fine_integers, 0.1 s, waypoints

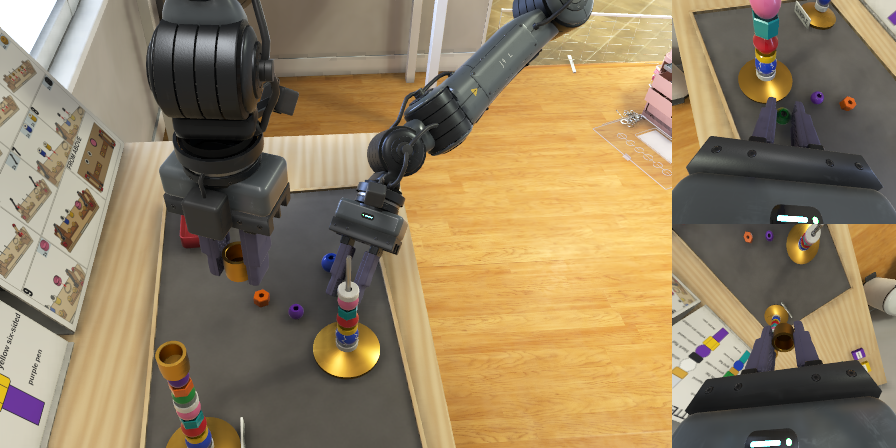R 572 -212 285, 0 0 -100, 67 74 0, 29. L 470 -51 41, 51 -60 -61, -77 -64 0, 24. Base. Camera 973 -292 738, -64 29 -71, 41 91 0
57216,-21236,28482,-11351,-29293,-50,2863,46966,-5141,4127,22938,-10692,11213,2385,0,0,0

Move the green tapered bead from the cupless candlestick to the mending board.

57174,-21193,28452,-11352,-29294,-58,0,46967,-5141,3027,22999,-10669,11164,3385,-14,30,4
